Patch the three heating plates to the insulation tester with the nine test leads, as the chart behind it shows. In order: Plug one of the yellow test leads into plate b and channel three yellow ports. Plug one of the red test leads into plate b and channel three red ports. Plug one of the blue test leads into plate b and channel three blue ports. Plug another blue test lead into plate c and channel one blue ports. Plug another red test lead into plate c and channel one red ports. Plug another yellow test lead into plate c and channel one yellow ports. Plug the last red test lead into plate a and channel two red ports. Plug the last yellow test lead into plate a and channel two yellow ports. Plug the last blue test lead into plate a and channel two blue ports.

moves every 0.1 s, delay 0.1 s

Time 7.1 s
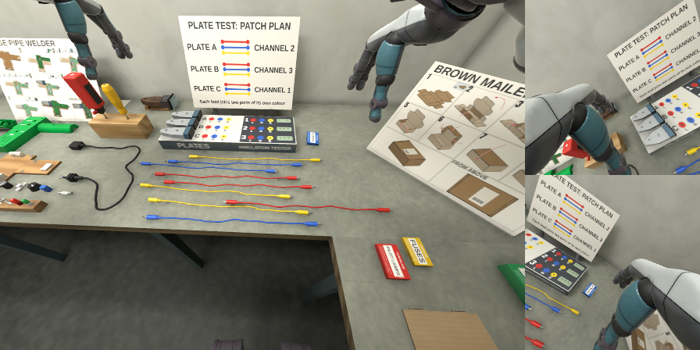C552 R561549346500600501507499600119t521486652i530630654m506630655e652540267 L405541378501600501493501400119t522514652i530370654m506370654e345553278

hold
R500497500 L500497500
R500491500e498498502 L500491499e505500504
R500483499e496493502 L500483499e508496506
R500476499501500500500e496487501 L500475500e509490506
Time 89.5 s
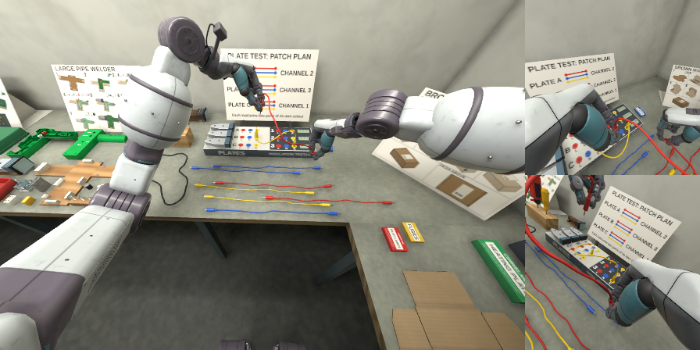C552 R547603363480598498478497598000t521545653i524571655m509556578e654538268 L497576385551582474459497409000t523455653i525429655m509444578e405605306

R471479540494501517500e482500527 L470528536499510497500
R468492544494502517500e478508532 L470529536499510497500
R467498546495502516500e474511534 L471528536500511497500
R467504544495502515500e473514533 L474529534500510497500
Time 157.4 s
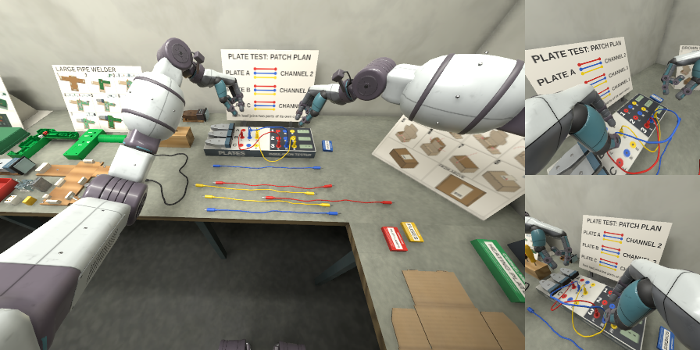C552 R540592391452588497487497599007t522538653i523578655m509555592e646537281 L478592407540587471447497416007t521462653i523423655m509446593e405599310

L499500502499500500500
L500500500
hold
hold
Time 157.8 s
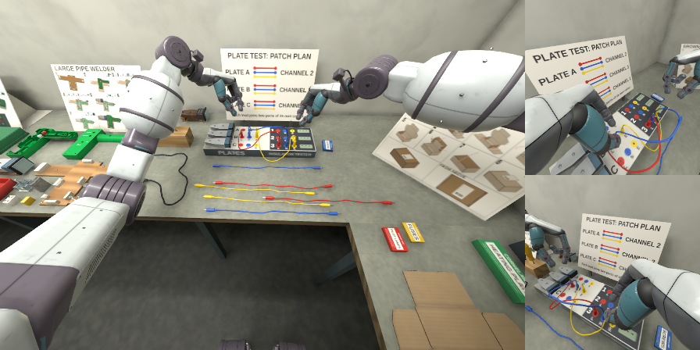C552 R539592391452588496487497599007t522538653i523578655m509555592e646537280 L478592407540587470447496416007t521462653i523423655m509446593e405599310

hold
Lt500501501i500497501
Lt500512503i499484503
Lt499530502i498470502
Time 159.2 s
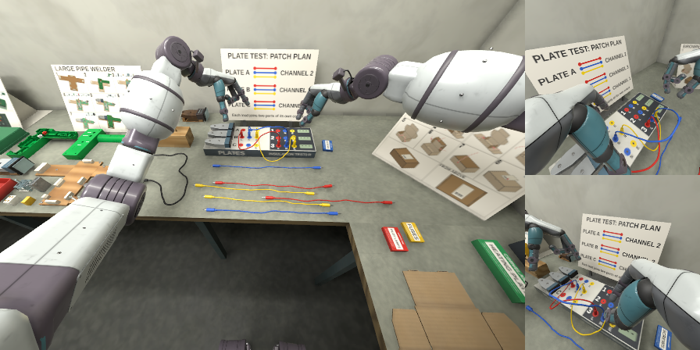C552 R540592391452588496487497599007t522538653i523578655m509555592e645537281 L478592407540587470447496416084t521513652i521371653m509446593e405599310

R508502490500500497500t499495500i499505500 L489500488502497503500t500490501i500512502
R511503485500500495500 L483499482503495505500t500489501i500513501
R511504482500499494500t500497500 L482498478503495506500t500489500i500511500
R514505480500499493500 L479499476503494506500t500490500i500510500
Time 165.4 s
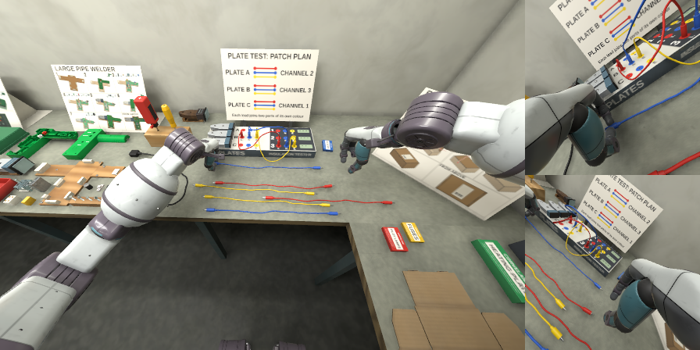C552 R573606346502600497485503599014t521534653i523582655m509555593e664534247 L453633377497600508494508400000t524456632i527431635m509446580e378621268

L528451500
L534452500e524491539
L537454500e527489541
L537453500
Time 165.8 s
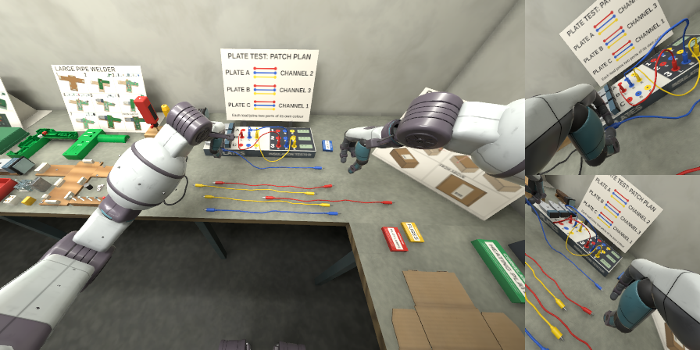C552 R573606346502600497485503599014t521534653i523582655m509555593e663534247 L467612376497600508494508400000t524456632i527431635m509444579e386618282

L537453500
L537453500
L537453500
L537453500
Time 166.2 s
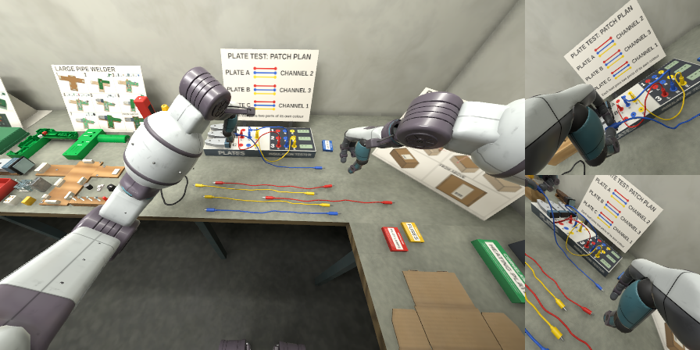C552 R573606346502600497485503599014t521534653i523582655m509555593e663534247 L480595376497600508494508400000t524456632i527431635m509444579e401612298

L536453500
L536453499e537472536
L537454499e530464537
L537453500e513445539
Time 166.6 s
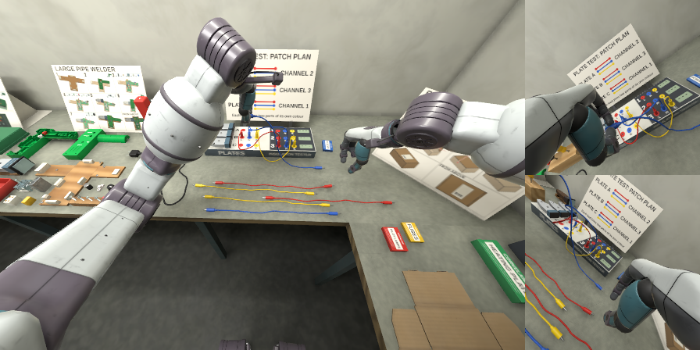C552 R573606346502600497485503599014t521534653i523582655m509555593e663534247 L496574375497600508494507400000t524456632i527431635m509444579e415601312

L536453500e501432538
L535451500e500426535
L535453499e507430529
L536453500e513436524
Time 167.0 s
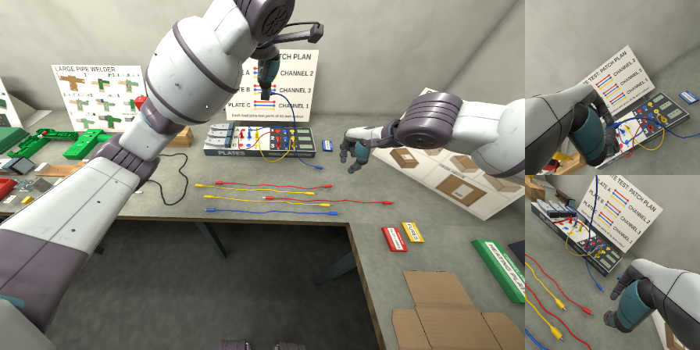C552 R573606346502600497485503599014t521534653i523582655m509555593e664534247 L509558374496600508494507400000t524456632i527431635m509444579e418573327

L537453500e519438520
L537454499e524441517
L539455497e527445513
L541459494e526444509
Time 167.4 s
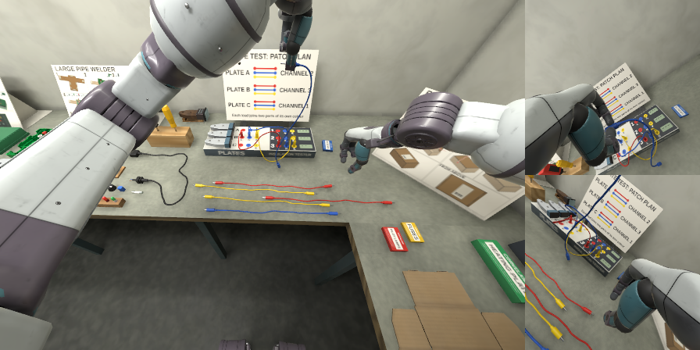C552 R573606346502600497485503599014t521534653i523582655m509555593e663534247 L524539373496600507494507400000t524456632i527431635m509444579e428548333

L546469487e525442506
L549479480e521440502
L549494474e520445499
R502499502 L542504473e513450496
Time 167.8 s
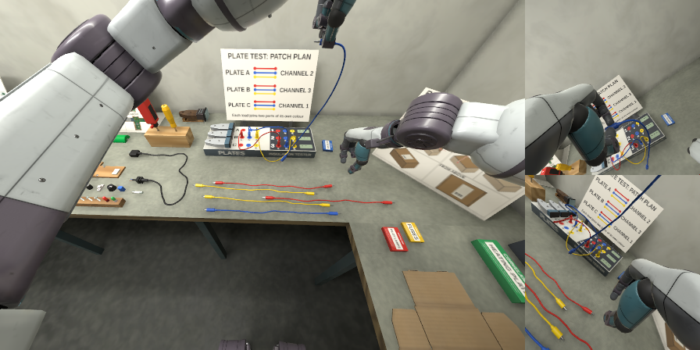C552 R573606346502600497485503599014t521534653i523582655m509555593e663534247 L543531366496600507494507400000t524456632i527431635m509444579e437525335

R511503508e502504496 L515525481e489466495
R522503519e503504493 L485535492e463473490
R531508526500500500500e502505495 L461538504e447489491
R532507532 L454526509e447501491
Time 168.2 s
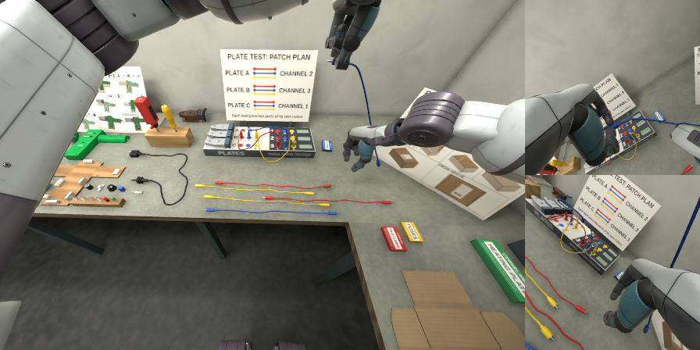C552 R582608354501600497485503599014t521534653i523582655m509555593e664535245 L539543362496600508494508400000t524456632i527431635m509444579e428513332

R522518529 L453519511e450510491
R508529523 L456515511e454513491
R491535513 L460511510e459511490
R480532506 L463507509
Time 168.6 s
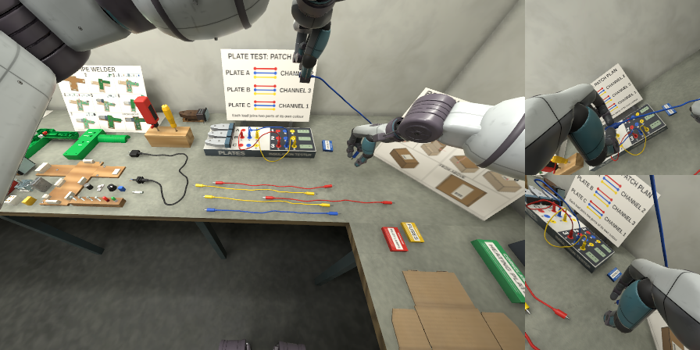C552 R584618362501600497485503599014t521534653i523582655m509555593e662537250 L522548366497600507493507400000t524456632i527431635m509444579e410517328

R476528501 L467506506
R480521500 L472504505
R489513500 L483503503
hold
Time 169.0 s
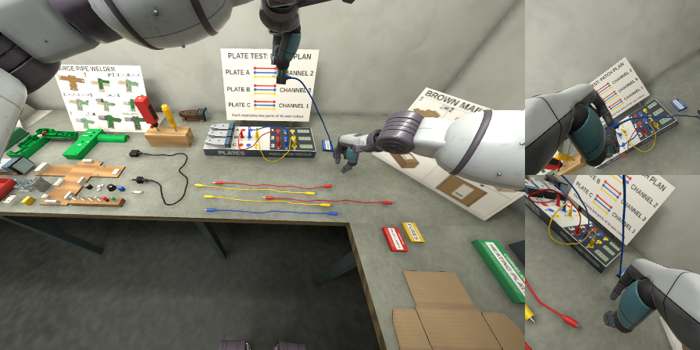C552 R578626362502600497485503599014t521534653i523582655m509555593e660541257 L513550368497600507494507400000t524456632i527431635m509444579e400520325

hold
hold
hold
hold
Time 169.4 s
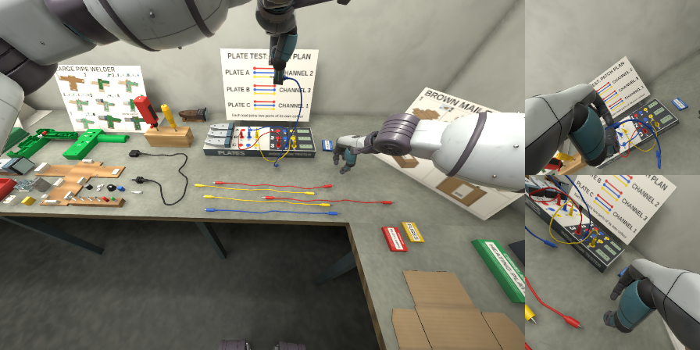C552 R578626362501600498485503599014t521534653i523582655m509555593e659541257 L513550369497600507494507400000t524456632i527431635m509444579e400520325

hold
hold
R500500500
hold
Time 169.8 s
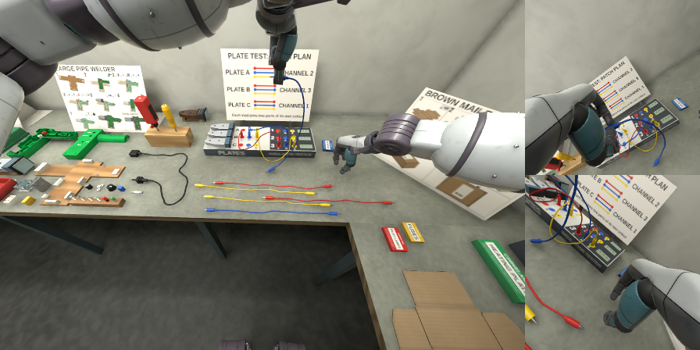C552 R578626362501600498485503599014t521534653i523582655m509555593e659541257 L513550369497600507494507400000t524456632i527431635m509444579e400520325

hold
R503488503 L489506500
R507477507e502489497 L479513501e480508491
R508472508 L473516501e475509489
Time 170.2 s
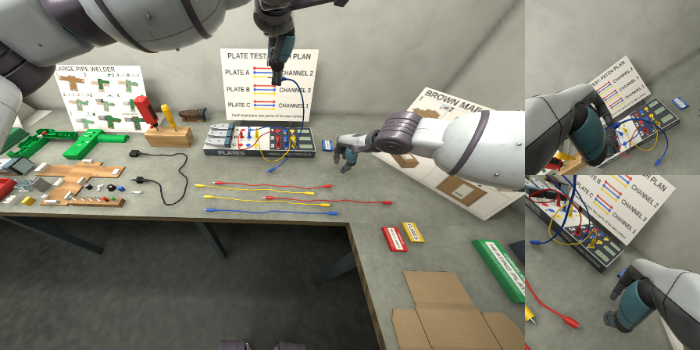C552 R579622363501600498485502599014t521534653i523582655m509555593e659539256 L509552369496600507494507400000t524456632i527431635m509444579e395521324

R506477507 L476514500e476507489
R504486504 L486509500e485505493
R503494502 L496503500e493502497
Le500500500
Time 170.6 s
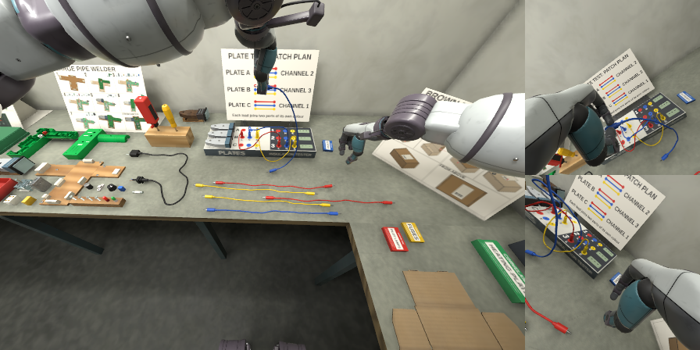C552 R581615365502600498485502599014t521534653i523582655m509555593e660537256 L503556369497600507493507400000t524456632i527431635m509444579e390523321

hold
hold
hold
L499500500
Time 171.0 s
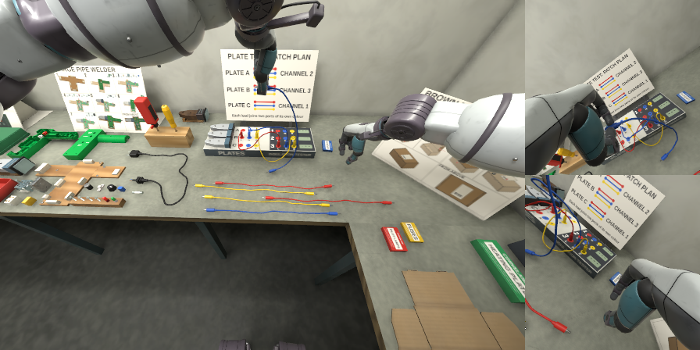C552 R581616365501600498485503599014t521534653i523582655m509555593e660537256 L503557369497600507494507400000t524456632i527431635m509444579e390524321

R499500500
hold
L499500500
hold
hold
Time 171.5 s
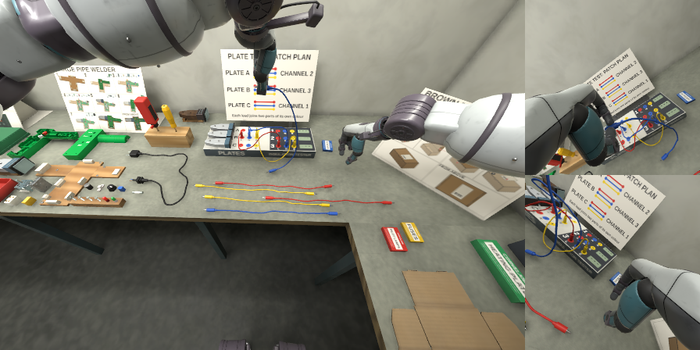C552 R581616365501600498485503599014t521534653i523582655m509555593e660537256 L503557369497600507494507400000t524456632i527431635m509444579e389524321

hold
R500495500 L490507501
R500489500 L480513501
R500486500 L474517501
R499488500 L476514500
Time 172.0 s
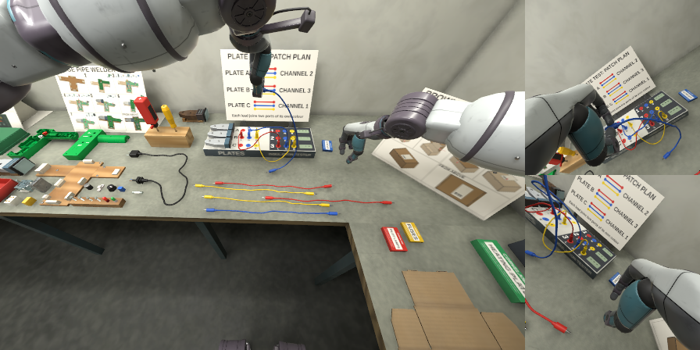C552 R581613365501600498485502599014t521534653i523582655m509555593e660536255 L497560370496600507494507400000t524456632i527431635m509444579e383527318

R500494500 L486509500
L495503500
hold
hold
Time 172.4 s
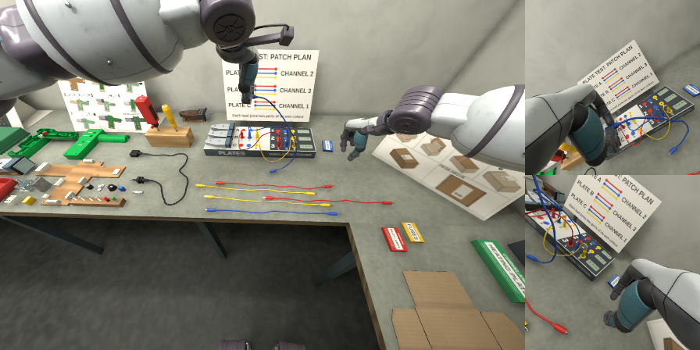C552 R581611365502600498485502599014t521534653i523582655m509555593e660535255 L493563370497600507494507400000t524456632i527431635m509444579e380529316

hold
hold
L508487496
L517474492e514484508
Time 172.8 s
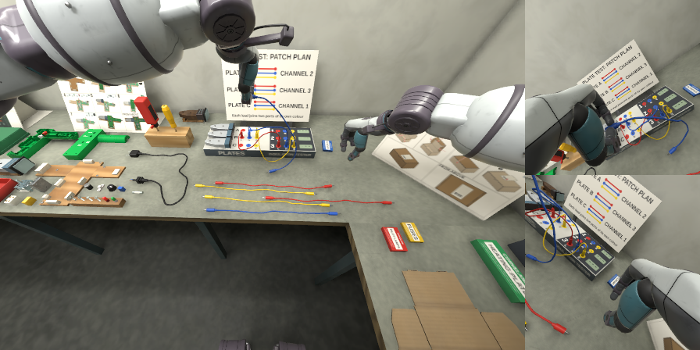C552 R581611365502600498485503599014t521534653i523582655m509555593e660536255 L493563370497600507494507400000t524456632i527431635m509444579e381528317

L523464489e520476510
L524464489500500500500e522476510
L524464490e523477510
L524467491e525480510
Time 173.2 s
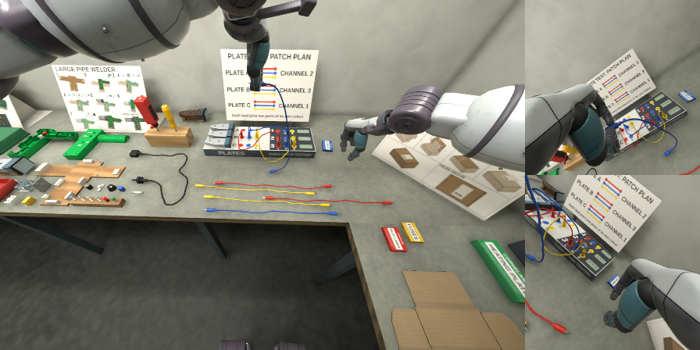C552 R581611365501600498485502599014t521534653i523582655m509555593e660535255 L501549365497600507494507400000t524456632i527431635m509444579e389519321

L525471492t503489496i503512493e524480509
L525477494
L526478496
L525480497i499512492
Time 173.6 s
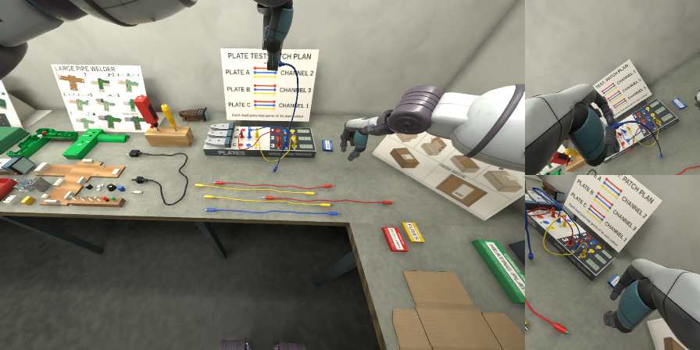C552 R581610365502600498485503599014t521534653i523582655m509555593e660535255 L511537362497600507494507400000t524455632i531432635m509444579e400511324

L524484496
L522486497
L514491498
hold
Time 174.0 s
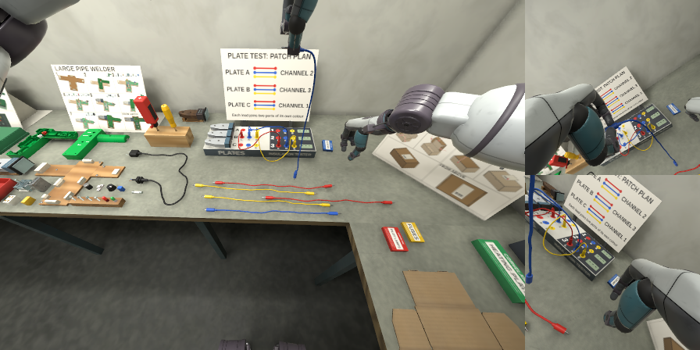C552 R581610365502600498485503599014t521534653i523582655m509555593e660535255 L521531360497600507494507400000t524456633i527431635m509444579e408507326

L500500500
hold
hold
hold
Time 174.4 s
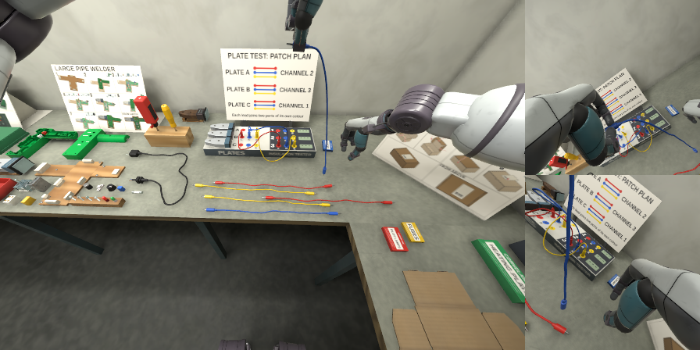C552 R581610365502600498485503599014t521534653i523582655m509555593e660535255 L521531360497600507494507400000t524456633i527432635m509444579e409507326

hold
hold
hold
hold
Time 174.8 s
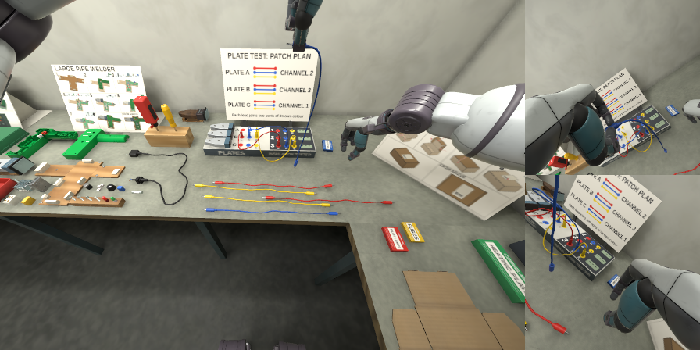C552 R581610365501600498485503599014t521534653i523582655m509555593e660535255 L521531360497600507494507400000t524456633i527432635m509444579e409507326

hold
hold
hold
hold
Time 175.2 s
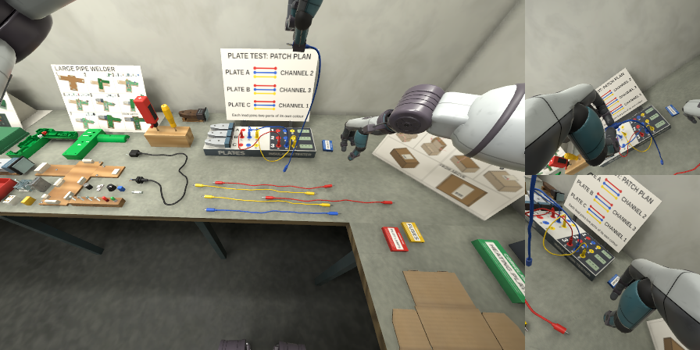C552 R581610365501600498485503599014t521534653i523582655m509555593e660535255 L521531360497600507494507400000t524456633i527432635m509444579e409507326

hold
hold
hold
hold
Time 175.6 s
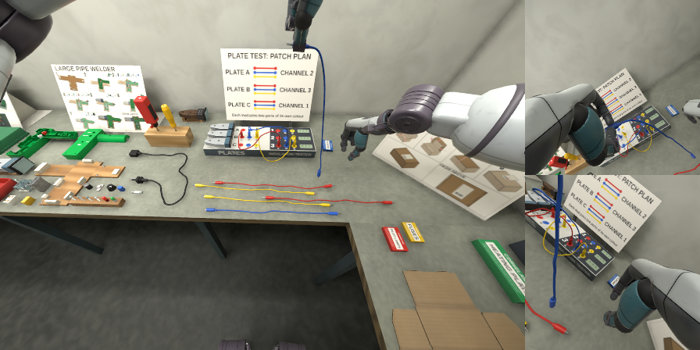C552 R581610365502600498485503599014t521534653i523582655m509555593e660535255 L521531360497600507494507400000t524456633i527432635m509444579e409507326

hold
R502501499 L509500500
R504503499 L517501500e514493503
R505505498 L523501500e518486502
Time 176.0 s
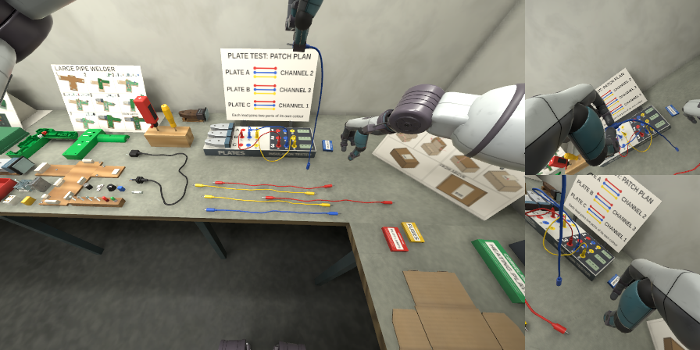C552 R582611365502600498485503599014t521534653i523582655m509555593e661536254 L524531360497600507494507400000t524456633i527432635m509444579e412507327

R506505498 L523501501e517479499
R505505498 L523501500e518483500
R505503498 L522500500
R504504498 L522501500
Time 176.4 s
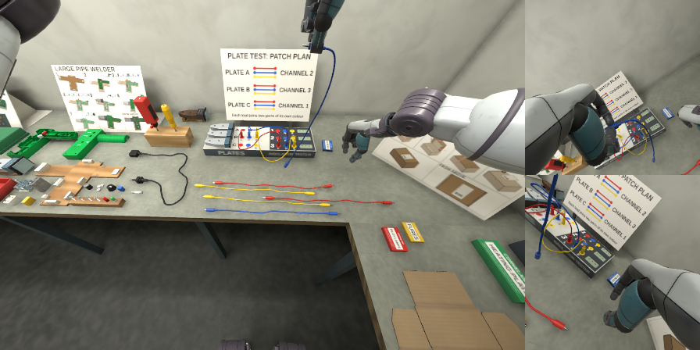C552 R583613364501600498485503599014t521534653i523582655m509555593e661536253 L532532360497600507494507400000t524456633i527432635m509444579e419500327

R504504499 L522501500
R504505499 L522501500
R505504498 L522501500
R505504498 L522501500
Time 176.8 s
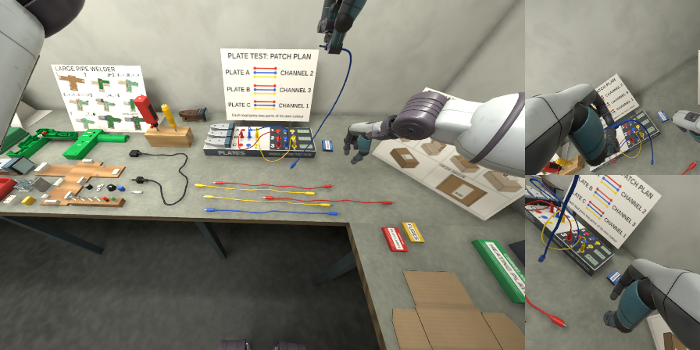C552 R585614363501600498485503599014t521534653i523582655m509555593e662537251 L541532360497600507494507400000t524456633i527432635m509444579e428500328

R505504498 L522502500e521496502
R505506498 L519506500
R504507497 L514511500
R502509497 L504517500
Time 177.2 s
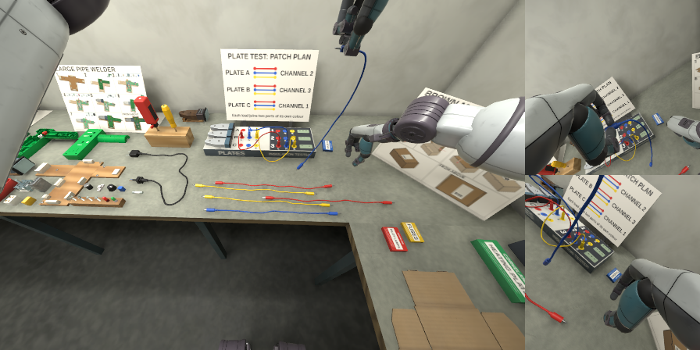C552 R587617363502600498485502599014t521534653i523582655m509555593e662538250 L549534360497600507494507400000t524456633i527432635m509444579e435501330

R500509498 L494519501
R497509499 L485520502
R494508499 L480519503
R491508499 L475515505e474508498
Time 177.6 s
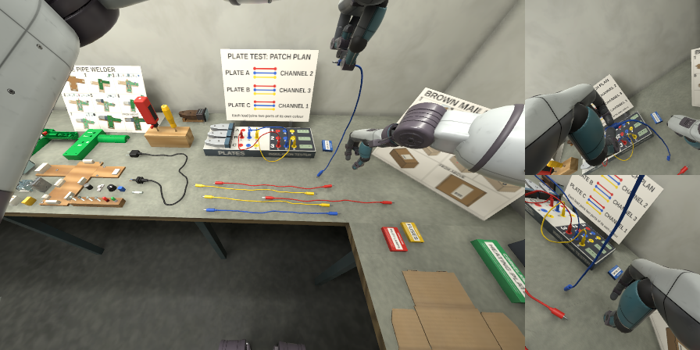C552 R587620362501600498485503599014t521534653i523582655m509555593e662539251 L546541360497600507494507400000t524456633i527432635m509444579e430506330

R490508499e496500509 L470512506
R489507500 L466510507
R489506501 L465508508
R490506501 L465507508
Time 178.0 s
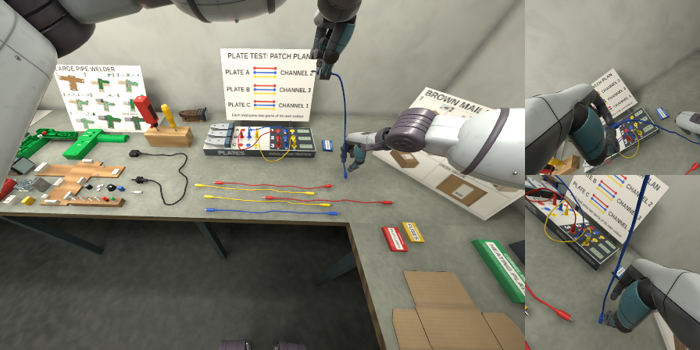C552 R582623362502600498485502599014t521534653i523582655m509555593e661539254 L533546364497600507493507400000t524456633i527432635m509444579e417509329

R491506500 L466507508e466505491
R493504500 L467506507
R493504500 L469505506
R494504500 L471505505
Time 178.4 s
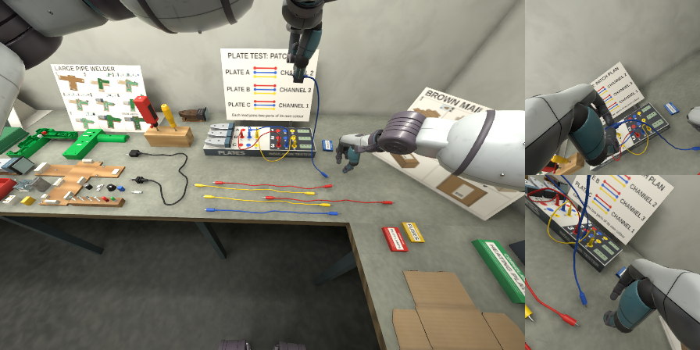C552 R579625362502600498485502599014t521534653i523582655m509555593e660540256 L521548366497600507493507400000t524456633i527432635m509444579e405511326

R494504500 L475504505
L484503504
hold
L500500500
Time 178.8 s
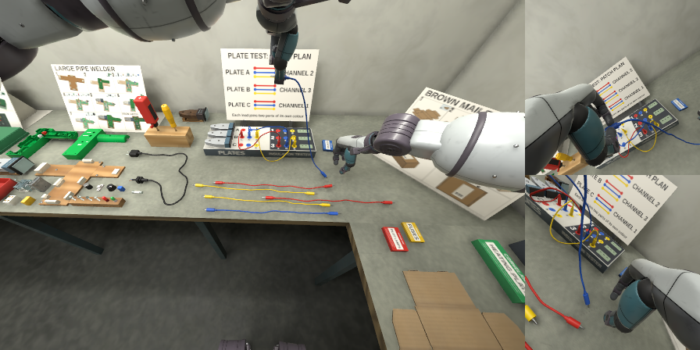C552 R578626362502600498485503599014t521534653i523582655m509555593e659540257 L513550369497600507494507400000t524456633i527432635m509444579e398513323

hold
hold
hold
hold
